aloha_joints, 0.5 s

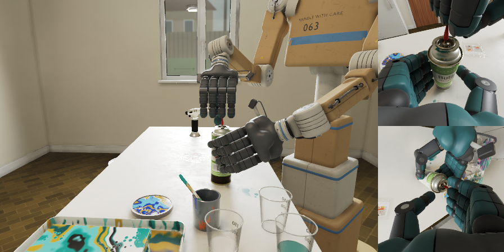R joints 25 -1 91 19 -84 -29, 629 -78 216, 44 38 -81, 62 52 58, 30, tips 0 -29 180, 43 26 184, 14 26 184, -14 26 184, -43 26 184. L joints 36 2 38 73 -56 -5, 647 -27 104, 33 -82 -47, -93 -37 0, 59, tips 0 52 180, 43 -32 183, 14 -33 183, -14 -32 183, -43 -32 183. Torso joints 643. Camera 1227 492 365, -62 -75 -22, -77 64 -1
[0.624, 0.030, 0.655, 1.279, -0.978, -0.089, 0.38, 0.000, 0.052, 0.180, 0.043, -0.032, 0.183, 0.014, -0.033, 0.183, -0.014, -0.032, 0.183, -0.043, -0.032, 0.183, 0.434, -0.020, 1.593, 0.335, -1.463, -0.509, 0.19, 0.000, -0.029, 0.180, 0.043, 0.026, 0.184, 0.014, 0.026, 0.184, -0.014, 0.026, 0.184, -0.043, 0.026, 0.184, 0.643]

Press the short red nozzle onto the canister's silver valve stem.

[0.624, 0.030, 0.655, 1.281, -0.978, -0.091, 0.28, 0.000, 0.036, 0.178, 0.043, -0.025, 0.181, 0.014, -0.025, 0.181, -0.014, -0.025, 0.181, -0.043, -0.025, 0.181, 0.439, -0.024, 1.582, 0.330, -1.457, -0.510, 0.19, 0.000, -0.029, 0.180, 0.043, 0.026, 0.184, 0.014, 0.026, 0.183, -0.014, 0.026, 0.184, -0.043, 0.026, 0.184, 0.643]
